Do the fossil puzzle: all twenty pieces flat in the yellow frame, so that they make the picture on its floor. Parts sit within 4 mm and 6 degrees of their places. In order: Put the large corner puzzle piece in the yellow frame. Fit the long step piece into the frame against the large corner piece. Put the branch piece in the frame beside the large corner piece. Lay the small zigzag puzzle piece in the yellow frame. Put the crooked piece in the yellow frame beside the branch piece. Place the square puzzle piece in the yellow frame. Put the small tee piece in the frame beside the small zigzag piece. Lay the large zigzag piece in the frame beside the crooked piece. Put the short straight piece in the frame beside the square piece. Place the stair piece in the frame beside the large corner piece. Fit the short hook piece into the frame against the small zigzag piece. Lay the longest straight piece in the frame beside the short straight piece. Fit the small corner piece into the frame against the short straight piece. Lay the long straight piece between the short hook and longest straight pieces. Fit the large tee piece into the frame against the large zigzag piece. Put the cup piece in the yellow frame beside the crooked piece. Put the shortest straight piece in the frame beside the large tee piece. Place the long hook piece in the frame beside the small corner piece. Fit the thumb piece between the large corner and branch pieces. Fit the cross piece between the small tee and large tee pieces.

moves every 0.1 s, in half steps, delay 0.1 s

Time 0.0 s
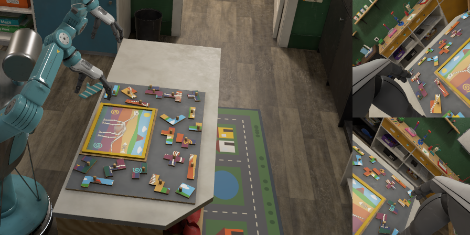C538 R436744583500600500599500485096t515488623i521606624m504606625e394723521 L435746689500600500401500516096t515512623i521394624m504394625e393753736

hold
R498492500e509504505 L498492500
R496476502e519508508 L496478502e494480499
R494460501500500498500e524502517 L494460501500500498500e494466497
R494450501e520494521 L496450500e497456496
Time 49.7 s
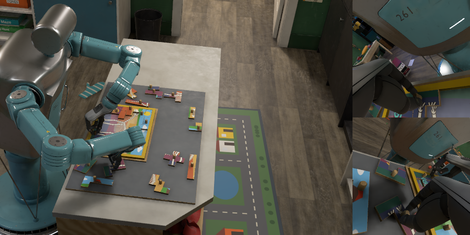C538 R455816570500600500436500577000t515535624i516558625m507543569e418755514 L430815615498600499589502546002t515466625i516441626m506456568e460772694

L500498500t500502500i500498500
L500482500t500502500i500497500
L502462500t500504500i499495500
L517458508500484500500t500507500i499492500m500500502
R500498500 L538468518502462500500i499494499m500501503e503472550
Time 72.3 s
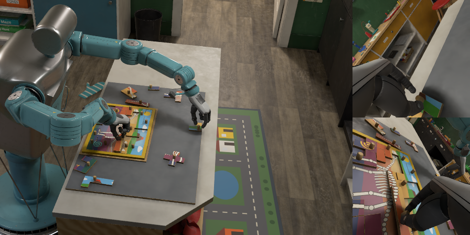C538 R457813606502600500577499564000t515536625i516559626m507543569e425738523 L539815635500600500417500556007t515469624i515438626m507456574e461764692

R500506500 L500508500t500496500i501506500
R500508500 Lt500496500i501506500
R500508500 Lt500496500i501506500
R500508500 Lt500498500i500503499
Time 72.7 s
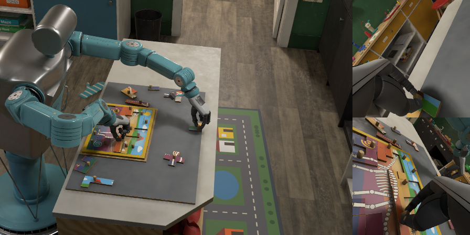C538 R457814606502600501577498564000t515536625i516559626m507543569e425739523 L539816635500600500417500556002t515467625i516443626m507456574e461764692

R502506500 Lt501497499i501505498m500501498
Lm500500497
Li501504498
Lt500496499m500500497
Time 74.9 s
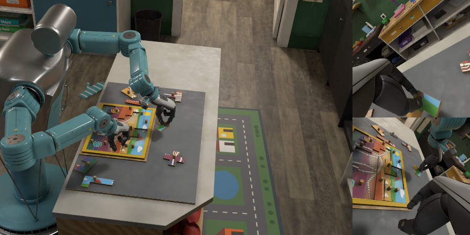C538 R460795566500600501564499576014t515527625i516567625m507543574e389747502 L496804620501600499408501461002t515467624i516443625m507456568e460752683

R505502411498488500500 L392502462500426502500e477506404
R505502427498490500500 L402506465500434502500e474496414
R505508449498492500500 L423516473500450504500e475492432
R503518474 L448530481502466504500e479502454
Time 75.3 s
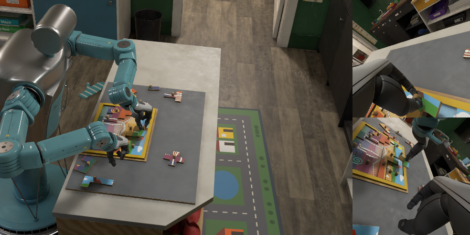C538 R461796550500600501559499581014t515527625i516567625m507543574e383752501 L476805614501600500435500424002t515467624i516443625m507456568e455752666

R501518490498498500500 L471534491500480502500
L487534495
L498524498
hold
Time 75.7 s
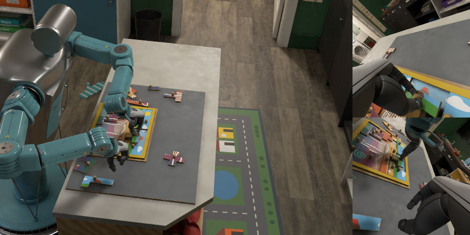C538 R461798549500600500558500582014t515527625i516567625m507543574e383752501 L472812612500600500443500418002t515467624i516443625m507456568e454755663

hold
hold
L498502500
L498504500502502500500
L498506500
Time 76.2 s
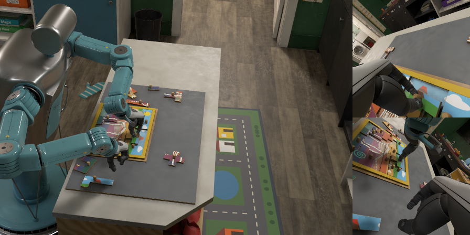C538 R461798549500600500558500582014t515527625i516567625m507543574e383752501 L472813612500600500442500419002t515467624i516443625m507456568e454755663

L500506498
L500508498
L500510500
L498508500
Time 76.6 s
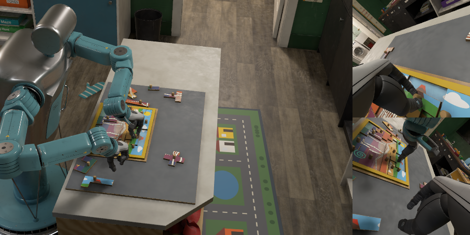C538 R461798549500600500558500582014t515527625i516567625m507543574e383752501 L472814612500600501442501419002t515467624i516443625m507456568e454756662

L496504500
L496502500
L496502500
hold
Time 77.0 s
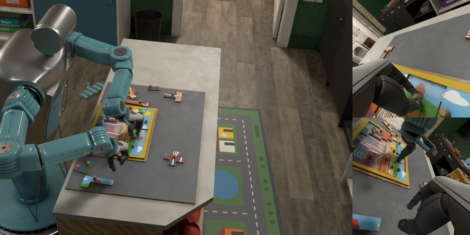C538 R461798549500600500558500582014t515527625i516567625m507543574e383752501 L471815612500600500442501419002t515466624i516443625m507456568e454757662

hold
hold
Lt500498500i500502500
L500502500t500501500i500501500
L500500500i500499500
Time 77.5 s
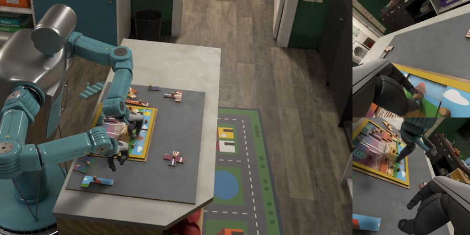C538 R461798549500600500558500582014t515527625i516567625m507543574e383752501 L471815612500600501442501419002t515467625i516442626m507456568e454757662

R500500504 L500496500t500502500i500498500
R506500520500504500500 L500478500t500502500i500497500
R512500541500506500500 L502458504500502500500t500503500i499497500e503470508
R518500565500508500500 L512444523500510500500t500505500i499493500m500500502e511458531
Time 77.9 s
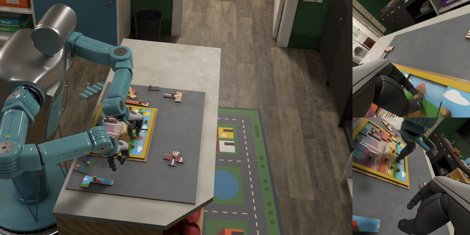C538 R462798552500600500559500580014t515527625i516567625m507543574e386751501 L471812612500600501442501419005t515469625i516441626m507456568e454754663

R522500584500512500500 L525446546500522500500e522456562
R528500606500516500500e573454525 L544464578500536500500m500500502e530456604
R532500619500518500500e590444539 L560486603500548502500m500500502e523436632
R534498625500518500500e598442553 L566496618500554502500i500499500m500500502e509432652
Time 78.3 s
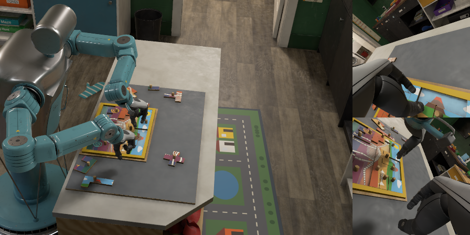C538 R467798571500600500567500575014t515527625i516567625m507543574e401742507 L478803624501600500427501432013t515473625i515435626m507456570e459743683

R532498625502518500500e601448566 L564498620500556502500m499500502e497460657
R534500625502518500500e600454581 L566500618500556500500m499500502e488498662
R534500625500520498500e597462591 L568500618500554500500
R534500625500520498500e590468602 L566500618500554500500m500500502
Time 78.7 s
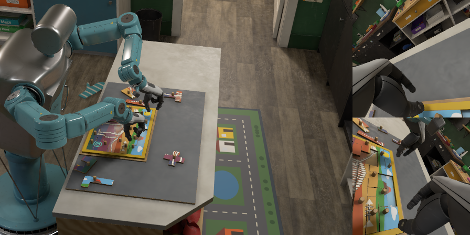C538 R474798597499600500576501565014t515527625i516567625m507543574e422732524 L492803649500600500405500467013t515473625i515434626m506456573e456739716

R534498625502518500500e581476609 L563500614500554500500
R534500625502518500500e574488615 L559500605500550500500
R534500625502520498500e564492620 L554500595500544500500
R534500623502520498500e548498622 L544500578500536498500
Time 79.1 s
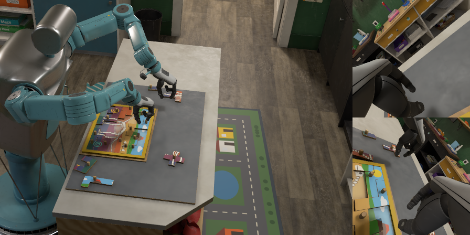C538 R482798624499600500584501554014t515527625i516567625m507543574e438728549 L505803673500600500400500504013t515473625i515434626m506456574e445743740

R534500619500518500500e538506623 L534504561500528498500
R531504608500516500500e527512612 L522512536500518500500
R525508592502514498500e518516601 L510518517500508500500
R518526565502510498500 L503518506
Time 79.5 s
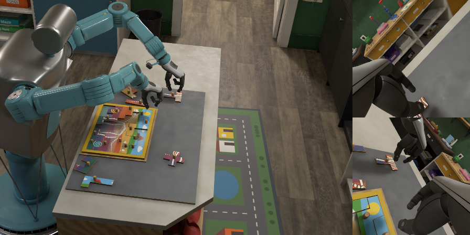C538 R488799649499600500590501543014t515527625i516567625m507543574e445730573 L511804684500600500402500522013t515473625i515434626m506456574e442746746

R512538541500506500500e512536543
R504536520e512538521
R503528506e511534505
R502518498
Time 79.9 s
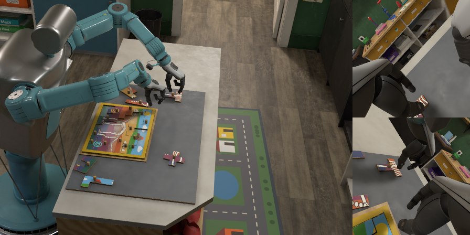C538 R490806656499600500592501540014t515527625i516567625m507543574e447737579 L512806684500600500402500522013t515473625i515434626m506456574e441746746

hold
hold
hold
B499500500
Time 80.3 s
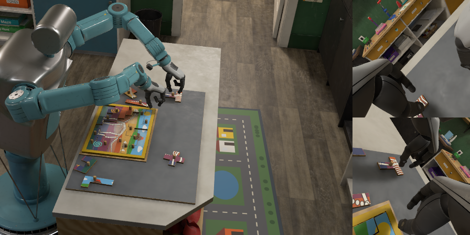C538 R490807656500600500592501540014t515527625i516567625m507543574e447738579 L512806684500600500402500522013t515473625i515434626m506456574e442746746

B493506500
B482517500
R498498504 B471527500
R496498504500500498500 B465532501
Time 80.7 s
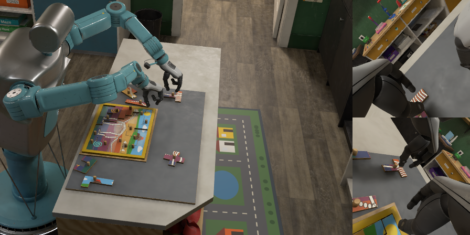C538 R484807663499600500592501540014t515527625i516567625m507543574e441738586 L505806691500600500402500522013t515473625i515434626m506456574e435746753

B465532501
B471527500
B481518500
hold
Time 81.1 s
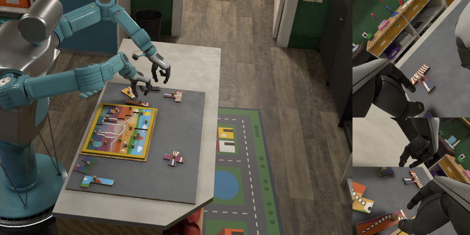C538 R472807677500600500592500540014t515527625i516567625m507543574e429738599 L493806705500600499402500522013t515473625i515434626m506456574e423746766

hold
hold
hold
hold
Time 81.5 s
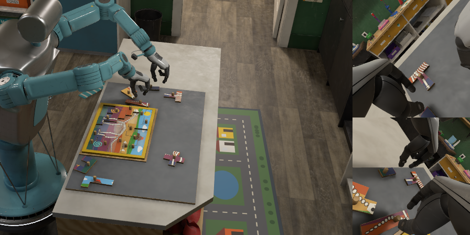C538 R472807676500600500592500540014t515527625i516567625m507543574e430738599 L494806704500600500402500522013t515473625i515434626m506456574e423746766

hold
R504522500e506524499
R506540501e510546499
R506536501e510546499
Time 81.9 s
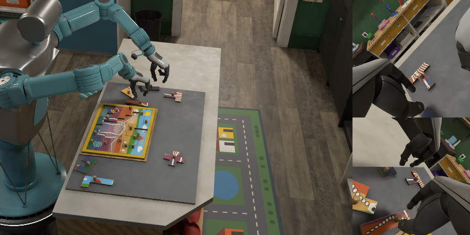C538 R473811677500600500592500540014t515527625i516567625m507543574e431743599 L494806704500600500402500522013t515473625i515434626m506456574e423746766

R502520502t500503500i499499500e506530497
R500516500t500506500i500496500e504524496
R500516500i500496500e504526498
R500512500t500505500i500496500e502522496
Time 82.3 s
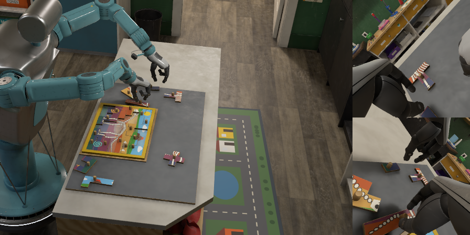C538 R473815677500600500592500540008t515531625i515564625m507543574e432749598 L494806704500600500402500522013t515473625i515434626m506456574e423746766

R500508500t500505500i500496500e502518496
R500502500t500505500i500496500
Rt500505500i501496500
Rt500505500i501496500
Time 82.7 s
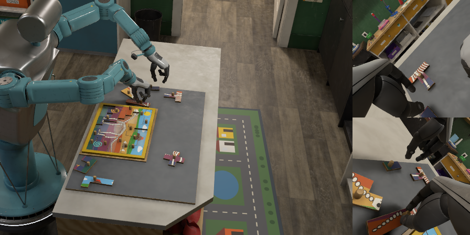C538 R473816677500600500592500540001t515536625i516561625m507543574e432751597 L494806704500600500402500522013t515473625i515434626m506456574e423746766

Rt500502499i500498499
Rt500504498i500496498m500500498
Rm500500497
R500498500t500506498i501495499
R500480500m500500497
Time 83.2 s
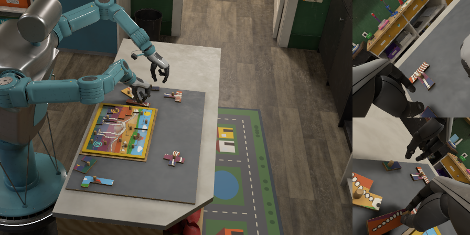C538 R473816677500600500592500540000t515537624i516560625m507544572e432751597 L494806704500600500402500522013t515473625i515434626m506456574e423746766

R500460496500496500500t500505499m500500497
R492446475500482500500
R483444449500466500500
R474462416500444502500
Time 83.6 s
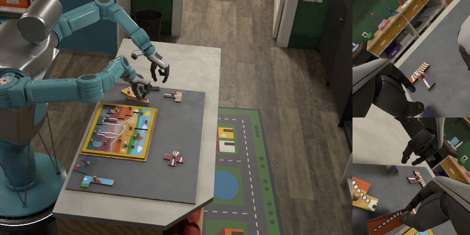C538 R472808673500600500588500548000t515537624i516560625m507544569e431746589 L494806704500600500402500522013t515473625i515434626m506456574e423746766

R466484395500426502500e471500364
R463496385500418500500e461514369
R463498387500420500500
R463500387500420502500e457560404
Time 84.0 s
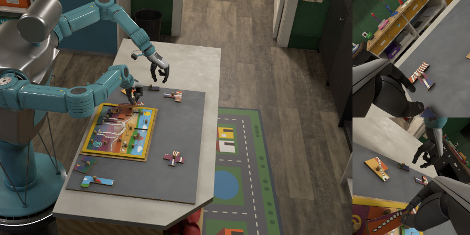C538 R465804651501600500552500585000t515537624i516560625m507544569e423749562 L494806704500600500402500522013t515473625i515434626m506456574e423746766

R463502385500418502500e458566424
R462504381500416502500e460548440
R461502383498416502500
R463504391498422502500
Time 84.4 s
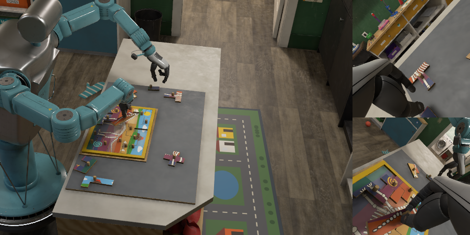C538 R457804627501600500496500600000t515537624i516560625m507544569e415759548 L494806704500600500402500522013t515473625i515434626m506456574e423746766

R469506403500430502500
R475518424500446502500
R483532449498464502500
R491536473496480502500
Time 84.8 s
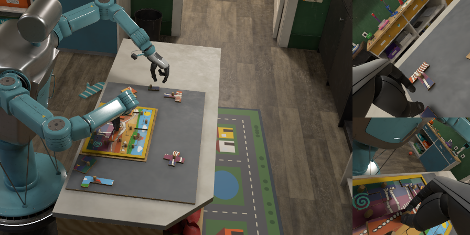C538 R451806609501600501453499588000t515537624i516560625m507544569e411763544 L494806704500600500402500522013t515473625i515434626m506456574e423746766

R497532490e500506502
R500522498t501505499
hold
R500502500
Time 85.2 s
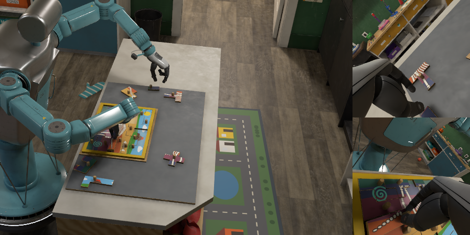C538 R451812606500600500448500585000t515537625i516560625m507544569e411764544 L494806704500600500402500522013t515473625i515434626m506456574e423746766

hold
hold
R498500502500498502500
R498500502500496504500
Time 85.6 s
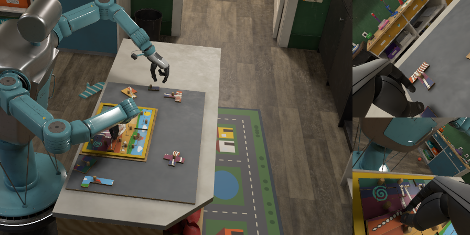C538 R450812607500600500447500585000t516537625i516560625m507544569e412764545 L494806704500600500402500522013t515473625i515434626m506456574e423746766

R498502502500496504500
R498504500
R500506500
R500508500
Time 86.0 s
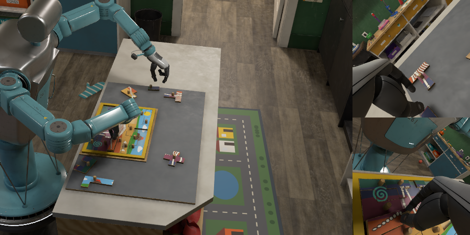C538 R450813607498600500446499584000t516537625i516560625m507544569e412764545 L494806704500600500402500522013t515473625i515434626m506456574e423746766

R500508500
R500508500
R500508498
R502506498
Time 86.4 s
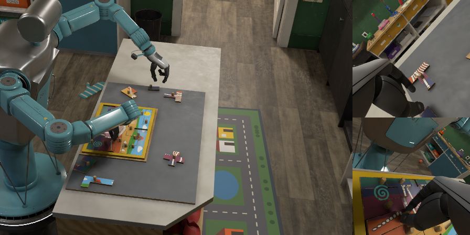C538 R450814607498600500446499584000t516537625i516560625m507544569e412765546 L494806704500600500402500522013t515473625i515434626m506456574e423746766

R502504498
hold
hold
Rt501505499i500496499 L515500491
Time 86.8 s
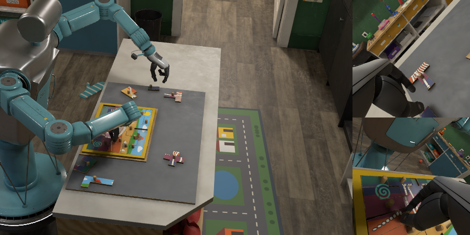C538 R450815606498600500446499584000t516537625i516560625m507544569e412766546 L494806704500600500402500522013t515473625i515434626m506456574e423746766

R502502498t501502500i500498500 L534500481
R502502498t500499500i500501500 L551502469
R500496500 L561504464
R500478500t500498500i500501500 L559512466
